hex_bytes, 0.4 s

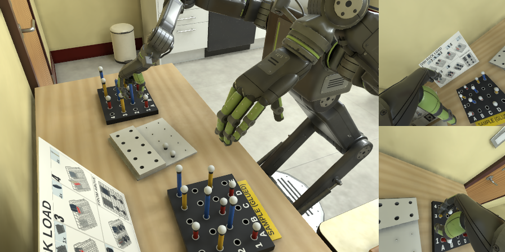R -193 545 879, 0 100 0, -99 0 13, 26, tips 15 26 124, 23 67 125, 7 67 125, -10 40 66, -21 39 60. L 110 318 419, 0 100 0, 93 0 38, 96, tips 15 12 123, 21 -106 124, 4 -106 125, -13 -107 122, -28 -104 102. Base. Camera 678, 0 61 79, 100 0 0

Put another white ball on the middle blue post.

B324C18B28127F6803BAE800800800800800800800800800800800800800800800800800800800800800000800800800800800800800800800800800800800800800800800800
